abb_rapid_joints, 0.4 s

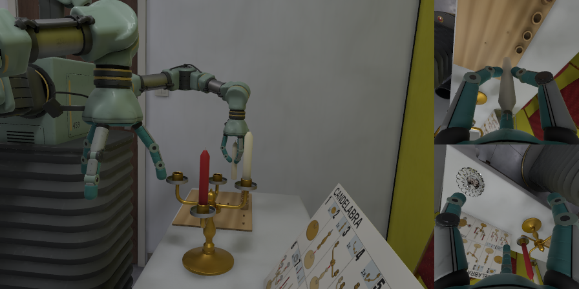R joints 101 72 -79 133 -119 130 106, 329 -328 309, 0 0 -100, 0 100 0, 142, tips 0 -82 147, 71 41 147, -71 41 147. L joints 107 52 -115 96 -108 92 68, 510 332 207, 0 0 -100, 58 82 0, 16, tips 0 17 146, 14 -8 146, -12 -7 146. Torso joints 365. Base. Camera 551 -845 464, -9 98 -17, 99 10 4
T_ROB_R: MoveAbsJ [101.2,71.8,-78.8,132.5,-119.4,130.1,106.1], vmax, fine, tool0;
T_ROB_R: g_MoveTo 142.1;
T_ROB_R: Set_thumb [0.0,-81.8,146.7];
T_ROB_R: Set_index [70.7,40.8,146.7];
T_ROB_R: Set_middle [-70.7,40.8,146.7];
T_ROB_L: MoveAbsJ [107.3,51.9,-115.4,96.1,-108.2,92.3,68.2], vmax, fine, tool0;
T_ROB_L: g_MoveTo 15.6;
T_ROB_L: Set_thumb [0.0,17.3,146.1];
T_ROB_L: Set_index [14.1,-8.1,146.4];
T_ROB_L: Set_middle [-12.1,-6.7,146.0];
Set_torso [364.9];
Set_base [0.0,0.0,0.0];

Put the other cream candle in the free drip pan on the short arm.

T_ROB_L: MoveAbsJ [111.0,44.5,-109.8,108.0,-106.7,97.8,84.5], vmax, fine, tool0;
T_ROB_L: g_MoveTo 1.0;
T_ROB_L: Set_thumb [0.0,8.1,141.7];
T_ROB_L: Set_index [2.5,0.3,139.9];
T_ROB_L: Set_middle [-3.1,-0.7,141.0];
Set_base [0.1,-0.1,0.0];
